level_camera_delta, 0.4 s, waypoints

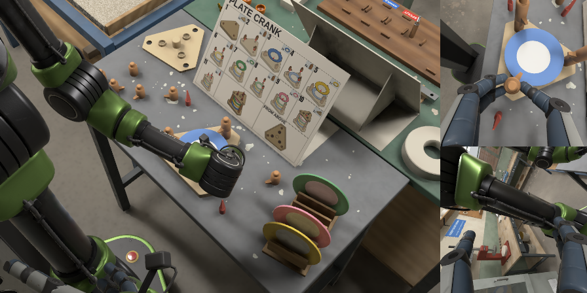R -188 599 202, -76 32 57, 51 84 21, 126, tips 0 -75 146, 12 74 147, -12 74 147. L -28 1079 636, -35 87 34, 71 1 70, 18, tips 0 17 145, 12 -18 147, -12 -18 146. Base. Camera 2019, 0 84 55, 100 0 0

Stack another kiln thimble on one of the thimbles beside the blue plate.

L499505500500500500485t500491497i500509497m500508497 B500500500
